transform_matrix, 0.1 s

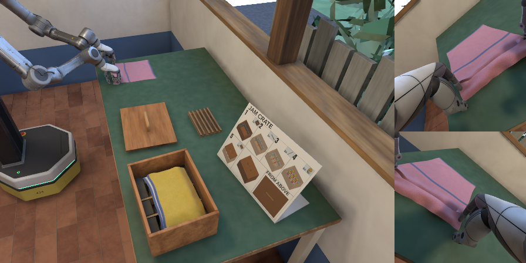R 645 -124 17, -6 0 -100, 100 0 -6, 18, tips 15 26 134, 16 73 135, 7 47 80, -11 44 71. L 645 103 18, -6 0 -100, -100 0 6, 18, tips 15 -27 135, 16 -73 135, 7 -48 80, -11 -44 71. Base. Camera 586 -1749 1046, 26 68 -68, 94 -34 2
right matrix: 0.000 0.998 -0.056 0.645 1.000 0.000 0.002 -0.124 0.002 -0.056 -0.998 0.017; gripper: 0.018; thumb: 0.015 0.026 0.134; index: 0.016 0.073 0.135; middle: 0.007 0.047 0.080; ring: -0.011 0.044 0.071
left matrix: -0.001 -0.998 -0.062 0.645 -1.000 0.001 -0.002 0.103 0.002 0.062 -0.998 0.018; gripper: 0.018; thumb: 0.015 -0.027 0.135; index: 0.016 -0.073 0.135; middle: 0.007 -0.048 0.080; ring: -0.011 -0.044 0.071
base: 0.000 0.000 0.000

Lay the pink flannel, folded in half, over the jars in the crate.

right matrix: 0.003 0.998 -0.058 0.653 1.000 -0.002 0.001 -0.124 0.001 -0.058 -0.998 0.015; gripper: 0.025; index: 0.015 0.087 0.137
left matrix: 0.001 -0.998 -0.063 0.652 -1.000 -0.001 0.000 0.104 0.000 0.063 -0.998 0.016; gripper: 0.024; thumb: 0.015 -0.026 0.135; index: 0.014 -0.086 0.137; middle: 0.007 -0.047 0.080; ring: -0.011 -0.043 0.071
